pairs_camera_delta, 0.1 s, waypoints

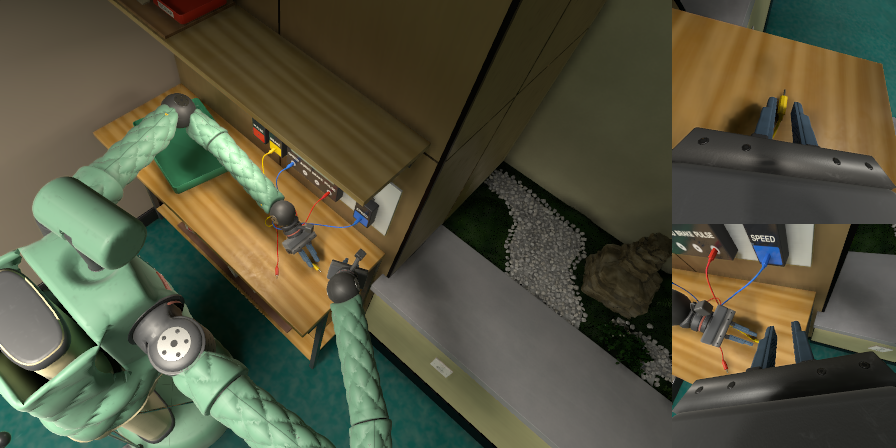R 47 123 1430, 13 -24 96, 96 28 -6, 22. L -82 133 1640, 48 82 31, -69 57 -44, 22. Base. Camera 1501, 10 -52 -85

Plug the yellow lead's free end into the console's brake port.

R: position x=+0 y=+0 z=+0 | L: position x=+4 y=+8 z=+5 rotation rx=+0.1 ry=+0.6 rz=+1.1 | base forward=+0 left=+1 turn_left=+0.0
